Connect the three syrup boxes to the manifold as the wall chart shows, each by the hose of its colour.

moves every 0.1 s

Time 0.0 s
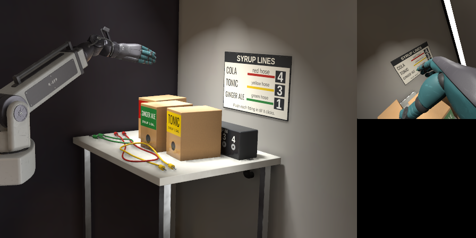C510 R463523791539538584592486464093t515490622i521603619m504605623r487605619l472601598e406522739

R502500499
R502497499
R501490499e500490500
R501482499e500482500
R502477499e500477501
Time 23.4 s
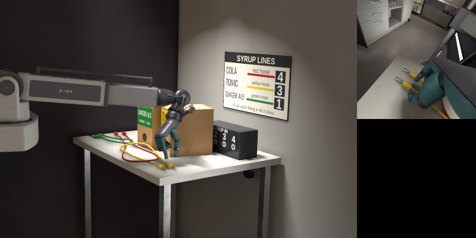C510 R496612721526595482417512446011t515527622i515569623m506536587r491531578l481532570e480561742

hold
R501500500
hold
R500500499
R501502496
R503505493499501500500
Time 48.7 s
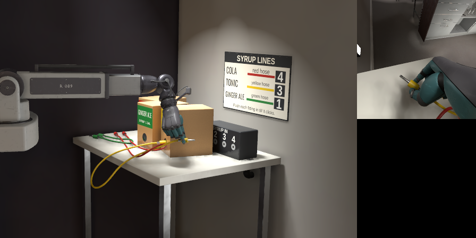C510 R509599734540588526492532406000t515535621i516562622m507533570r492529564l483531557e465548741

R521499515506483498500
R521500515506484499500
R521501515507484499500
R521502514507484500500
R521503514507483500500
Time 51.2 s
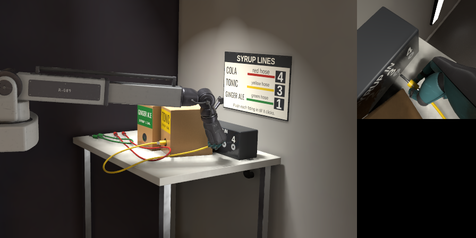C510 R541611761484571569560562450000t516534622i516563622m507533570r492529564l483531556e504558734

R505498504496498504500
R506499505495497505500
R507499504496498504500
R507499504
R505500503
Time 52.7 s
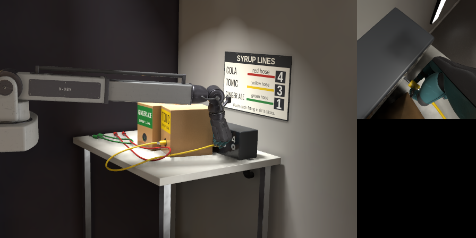C510 R546611764477574563558563448000t514535622i516563622m507533570r492529564l483531556e514557740

Rt505520491i504478493
Rt505523489i504476492
Rt506526487i505473490
Rt506527487i505472490
hold
R502500503
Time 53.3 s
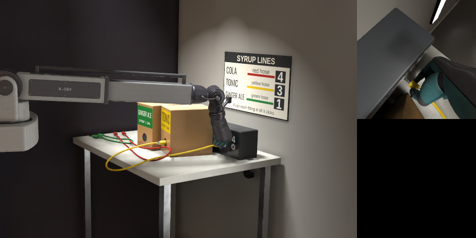C510 R546611765477574563558563448000t514535621i516563622m507533570r492529564l483531556e514557741

hold
R502501503
R502502503
hold
hold
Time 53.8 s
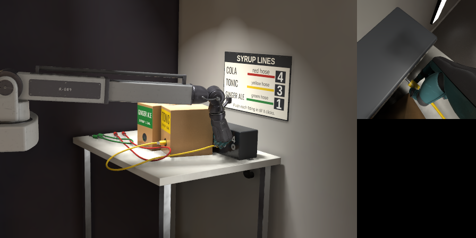C510 R546611765477574564558563448000t515535622i516562622m507533570r492529564l483531556e514557741

R500501500500501501500t504520491i504479493
R498501499501503500500t501507498i501493499
R496501497501507499500t499500500i499500500r500500501l499500500
R493501495502511499500t499499500i498500500r500500501l499500500
R491501494502514499500i499500500r500500499l501500500
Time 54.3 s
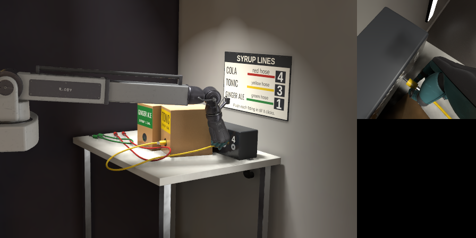C510 R544611764486572568551564442000t516533622i515564622m507533570r492529565l482531556e510558740

R492500494502514499500t499499499i500501500r500500499l501500500
R494500495502511499500t500497499i500503500
R496500496501508499500t500496500i500504501
R498500498t500496500i500502500m500500505r500500503l500500502
R500500500500501500500m500501505r500501509l500500508
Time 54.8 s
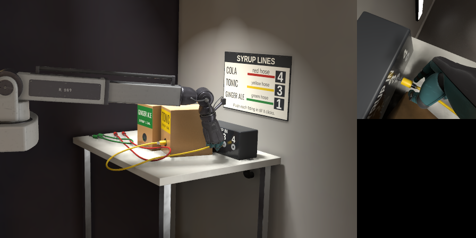C510 R542612763498571570543564436006t515529621i516567623m507533572r492529566l482531557e503558739

Rm500502511l501500509
Rt500500501m500501505r499502508l500502510
Ri499502500m499503511r499502506l500502508
Rt500504500i500499500
Rt500505500
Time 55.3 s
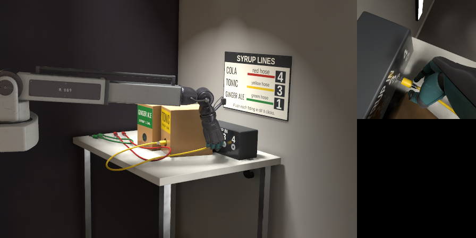C510 R542612763498571570543564436007t515529622i515568623m506536585r491531578l482532569e503558739

Rt500505500i500498500
Rt500504500i500498500
R500500499t500504500i500498500
Rt500504500i500497500
Rt500504500i501496499
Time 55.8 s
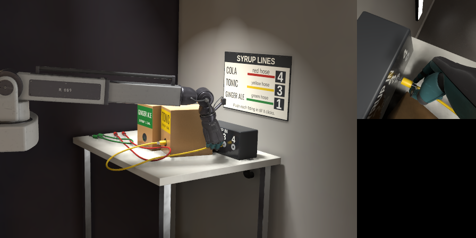C510 R542612763498571570543564436000t515537622i516564622m506536587r491531578l482532570e503558739

Rt500502500i501495499
Rt500499500i500499500
Ri499505501
Rt501508497i499500500m500499498r500499498l501500500
Rt502519493i502488497m500498496r500499496l501499497
Rt503524490i503480494m500498496l501499496
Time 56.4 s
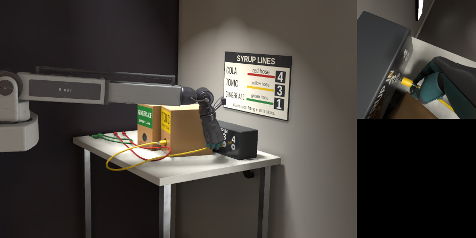C510 R542612763498571570543564436000t515540621i516561622m506536586r491531577l482532569e503558739

Ri503483495m501498496r500499496l502499496
Ri503483495m501498496r500499496l502500496
Rm500498496r500499496l501500496
R502499500500501501500t502522490i502482494m500498496r500499496l501499496
R503499502499502501500t502523490i502481494m500498496r500499496l500499496
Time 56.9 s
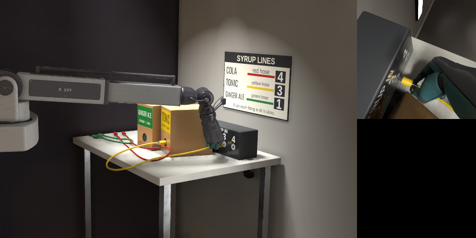C510 R542611763498571570542564436000t515541621i516561622m506535583r491529572l484530562e504558739

R505499504499502501500i503481494m500498496r500499496l500500497
R506499506m501498496r500499496
R507500505500501501500r500500496l500501499
R507500505500501501500m501499496r500500496l500501499
R506500505
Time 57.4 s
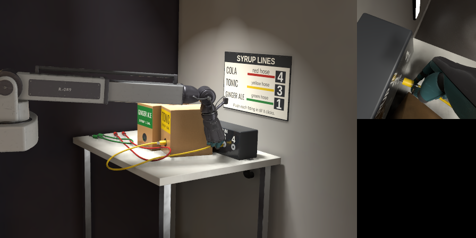C510 R543611764498572569538564434000t513541622i516561622m506535582r492529567l483531557e506557741

Rm500499496r500500496
hold
hold
R504500505
R504499505m501499496
R504500505
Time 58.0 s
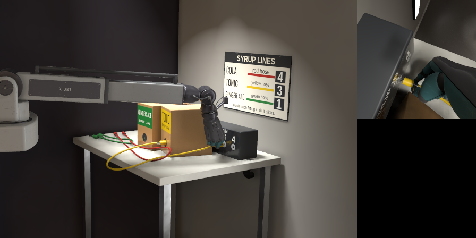C510 R543611764498572569538564434000t513542621i516562622m506536580r492528565l483531557e506557742

R503501506
R503502505m500499496
R504502504
R505502503
R505501503m500499496
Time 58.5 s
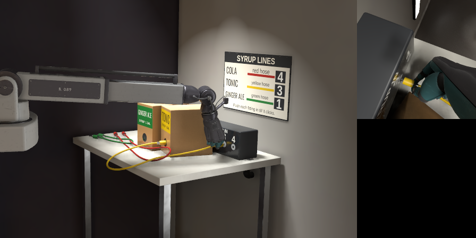C510 R543611764498572569538564434000t512543621i516562622m507536576r492528565l483531557e506557742

R505500503
R505499503
R504500504m500498498
R504501505
hold
Rm500499497
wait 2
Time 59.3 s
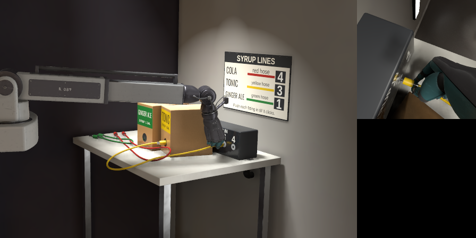C510 R543611764498572569538564434000t512543621i516562622m506534571r492528565l483531557e506557742

R504500504
R503499504
R503499505
R502500506
R503502506
R503503505
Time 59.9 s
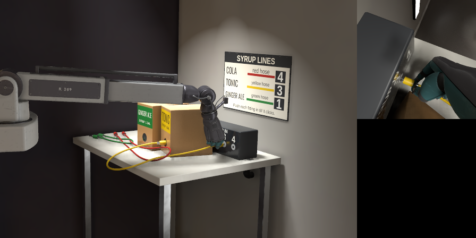C510 R543611765499572569538564434000t513543621i516563622m506534571r492528565l483531557e506557742

R504503503
R505503502
R505502501
R505500501
R504499502
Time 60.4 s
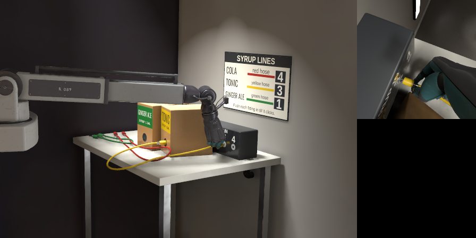C510 R544611764498572569538564434000t513543621i516562622m506534571r492528565l483531557e506557742

R504499503
R503500504
R502501504
hold
hold
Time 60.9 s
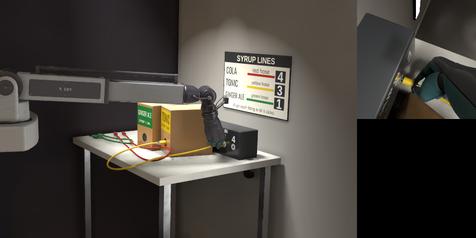C510 R544611765499572569538564434000t513543621i516563622m506534571r492528565l483531557e506557742

R505501504
R507501505
R507501506
R507501505
R504501502
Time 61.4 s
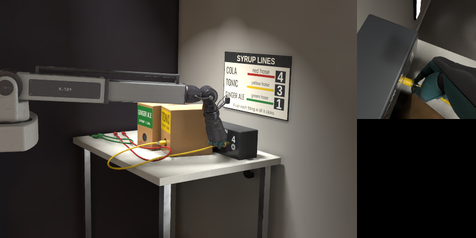C510 R545611766498572569538564434000t513543621i516563622m506534571r492528565l483531557e508557743

R501501500501499499500
R499502498501498498500
R498502496
R498501496
hold
hold
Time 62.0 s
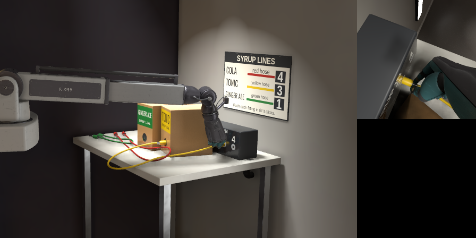C510 R545611765499572570541564435000t515542622i516561622m507533571r492528565l483531557e506557742

Rt503519491i503482494m500499500r500500499
Rt501506496i501492498m500500506r500500503l500500502
R498501497t501490499i500503500m500502512r500502509l500499509
Rt500486500i499507501m500501511r500501508l499501512
Rt499486500i499509501m500503509
Rt499492501i499505501m500501504r500501503l500501505
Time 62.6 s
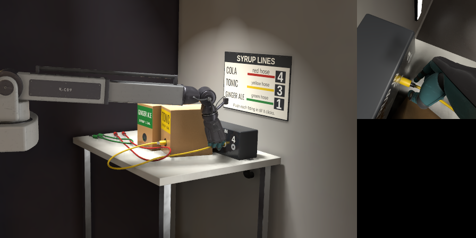C510 R544611764499572570541564435010t515527622i515568623m507535584r492530574l482532568e506558741

Rm500501503r499501503l500501503
Rm500501502
Rt500501500r500501502l500501502
Rr500501501
R500499498l501500501
R501497497
R502493495500499500500
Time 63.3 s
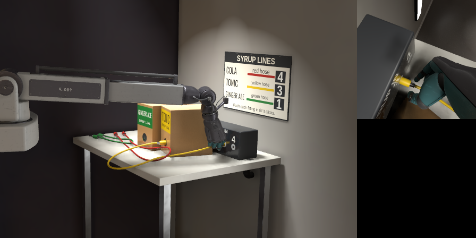C510 R544611764499572570541564435011t515527622i515569623m507536587r491532578l482532571e506557741

R503489493500497500500
R504484492499494500500
R504479494498491499500
R503475496497487499500
R503473497496484499500
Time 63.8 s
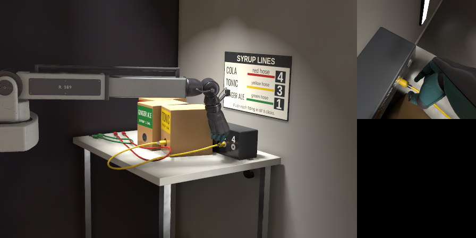C510 R545601761490574567550562440011t515527622i515569623m507536587r491532578l482532571e509549738

R503472499496483499500
R502473500496482499500
R501473500496482498500
R501473501496482498500
R500474503496482498500
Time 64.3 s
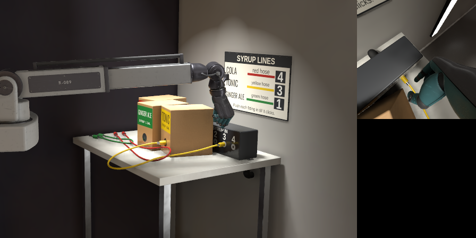C510 R545586760471580553570555455011t515527622i515569623m507536587r491532578l482532571e513534739

R500475504497482498500
R499476505497482497500
R498477507497482497500
R496479509497483498500
R495481511497482498500
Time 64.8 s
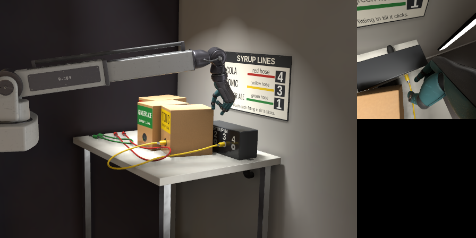C510 R544573763460584536584549478011t515527622i515569623m507536587r491532578l482532571e515523743

R494482513497482497500
R493484515497482497500
R491487518497482497500
R490489519498482497500
R489491521498482498500
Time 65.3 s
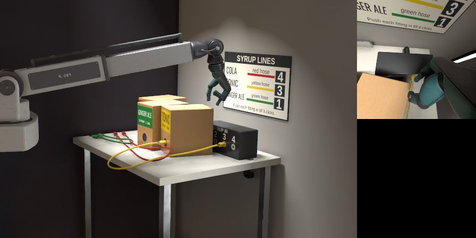C510 R539565772456589515590543506011t515527622i515569623m507536587r491532578l482532571e512515752

R488494522498482498500
R488496524498482497500
R487497525498482497500
R487497526498482498500
R488498526498483498500
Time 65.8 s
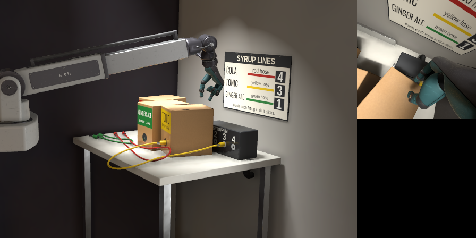C510 R532563785459591496585540535011t515527622i515569623m507536587r491532578l482532571e508513765

R488499525498483498500
R489499523498484498500
R492499519499487498500
R495500512499492499500
R497500506500496500500
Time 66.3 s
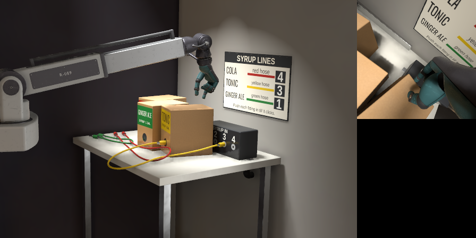C510 R527563796465592482574539554011t515527622i515569623m507536587r491532578l482532571e504512777

R499500502
hold
R501500499500500500500
hold
Rt504502500i500504500m500500501
Rt527513498i501524498m499507514r499501503l500501501
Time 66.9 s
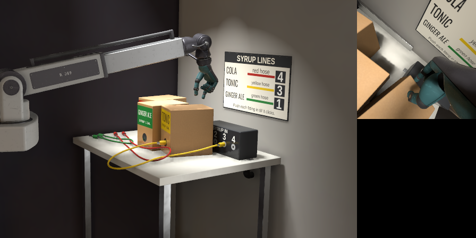C510 R527563797465592482573539556011t518528622i515572623m507537588r491532578l482532571e504512778

Rt546532487i505550488m497547536r496523531l497506513
Rt545549471i507560473m497586526r493570538l487535531
Rt521557459i509545472m500595497r492596514l480573519
Rt493549463i508522481r495582484l482577494
Rt490528477i505507492l490550481
